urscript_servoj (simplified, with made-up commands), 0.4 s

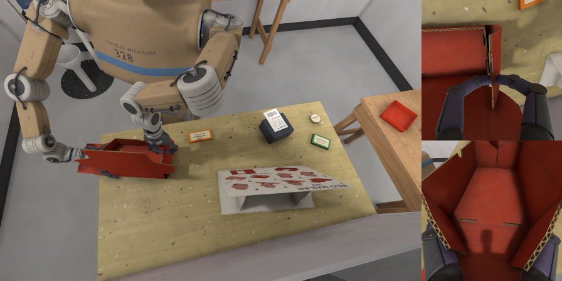R joints 57 26 -92 45 -48 52 100, 382 -125 14, -17 87 -47, 98 19 -1, 126, tips 0 -87 138, 0 79 141. L joints 105 -1 -115 105 -71 1 110, 351 104 132, 14 12 -98, -12 99 10, 2, tips 0 14 130, 0 -4 130. Torso joints 546. Base. Camera 595 296 889, -40 -2 -91, -16 99 5
right: servoj([0.9987, 0.4464, -1.6090, 0.7857, -0.8351, 0.9152, 1.7513])
right: rq_move(0)
right: set_thumb([0.000, -0.087, 0.138])
right: set_index([0.000, 0.079, 0.141])
left: servoj([1.8406, -0.0152, -2.0075, 1.8378, -1.2316, 0.0240, 1.9268])
left: rq_move(251)
left: set_thumb([0.000, 0.014, 0.130])
left: set_index([0.000, -0.004, 0.130])
set_torso([0.546])
set_base([0.000, 0.000, 0.0000])

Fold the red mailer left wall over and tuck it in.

right: servoj([0.9933, 0.4516, -1.6025, 0.7915, -0.8294, 0.9055, 1.7454])
right: set_thumb([0.000, -0.055, 0.148])
right: set_index([0.000, 0.033, 0.149])
left: servoj([1.8238, 0.2255, -1.9994, 2.0332, -1.0988, -0.1326, 1.8567])
left: rq_move(140)
left: set_thumb([0.000, 0.044, 0.133])
left: set_index([0.000, -0.032, 0.130])
